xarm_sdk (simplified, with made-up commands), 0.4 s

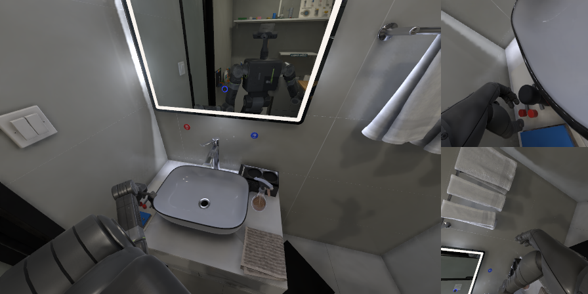R 384 -363 1127, 41 91 9, 85 -35 -39, 96, tips 15 -12 123, 21 106 124, 4 106 125, -13 107 122, -28 104 102. L 191 660 760, -22 18 -96, -79 -61 6, 30, tips 15 -24 124, 24 -69 125, 6 -69 125, -10 -40 66, -21 -39 60. Base. Head 35 36. Camera 67 51 1440, 65 47 -60, 58 -82 -1
right.set_servo_cartesian([383.8, -362.6, 1127.1, -76.4, -66.7, -37.0])
right.set_gripper_position(850)
right.move_thumb(14.9, -12.0, 123.1)
right.move_index(21.1, 105.6, 124.2)
right.move_middle(3.9, 106.3, 125.3)
right.move_ring(-12.6, 106.7, 121.6)
right.move_little(-28.2, 104.4, 102.2)
left.set_servo_cartesian([191.1, 659.8, 760.1, 176.2, 16.2, -53.0])
left.set_gripper_position(267)
left.move_thumb(15.1, -24.1, 124.3)
left.move_index(24.0, -69.4, 125.2)
left.move_middle(6.2, -69.2, 124.9)
left.move_ring(-9.6, -40.2, 65.7)
left.move_little(-20.8, -39.4, 59.6)
base.move(0.0, 0.0, 0.0)
head.move(35.3, 36.0)

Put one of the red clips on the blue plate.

right.set_servo_cartesian([384.3, -362.7, 1127.0, -76.3, -66.6, -37.0])
left.set_servo_cartesian([190.2, 662.4, 757.4, 176.2, 16.2, -49.6])
left.move_thumb(15.1, -24.3, 124.2)
left.move_index(23.9, -68.8, 125.1)
left.move_middle(6.2, -69.4, 124.8)
left.move_ring(-9.7, -40.2, 65.8)
left.move_little(-20.6, -39.5, 59.6)
head.move(35.2, 35.9)
